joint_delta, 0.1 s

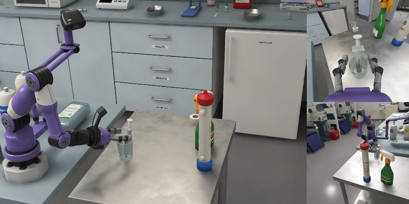R joints 16 36 140 -69 -14 100, 308 159 100, 51 80 -32, 84 -54 0, 52. Camera 833 -993 846, -30 84 -44, 95 31 -4

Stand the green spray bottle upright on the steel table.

R565469519488565489500
